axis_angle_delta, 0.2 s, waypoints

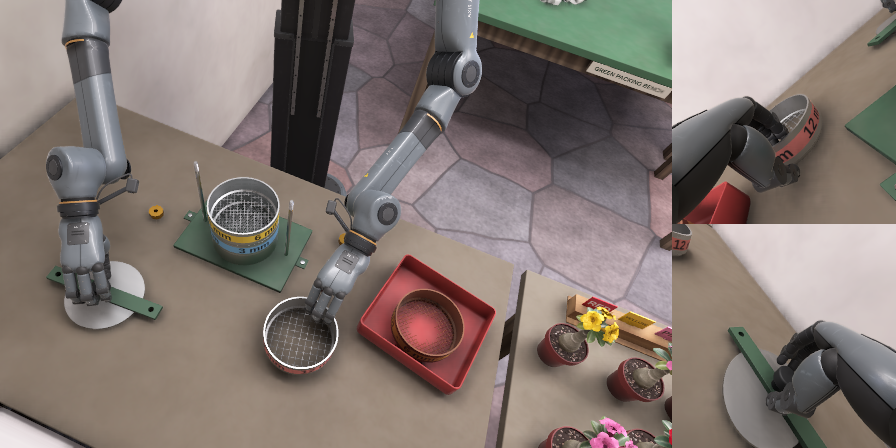R 625 -380 840, 26 4 -97, 95 18 26, 40, tips 17 18 124, 26 74 125, 6 75 124, -15 74 121. L 642 29 832, 30 -18 -94, -82 46 -35, 28, tips 17 -23 123, 25 -66 125, 6 -69 124, -14 -67 121. Base. Camera 1005 -62 1639, -56 13 -82, 2 99 14

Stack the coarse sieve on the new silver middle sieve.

right position: -0.1 0.0 0.0; rotation: -0.80 -0.12 -0.59 0.1; gripper: 3.3; thumb: 0.0 0.4 0.0; index: 0.0 -0.5 0.0; middle: 0.0 -0.3 0.0; ring: 0.0 -0.5 0.0
left position: 0.0 0.1 -0.1; rotation: 0.73 -0.46 0.51 0.1; gripper: 2.1; thumb: 0.0 -0.3 0.0; index: 0.0 0.5 0.0; middle: 0.0 0.4 0.0; ring: 0.0 0.5 0.0
base: 0.0 0.0 0.0
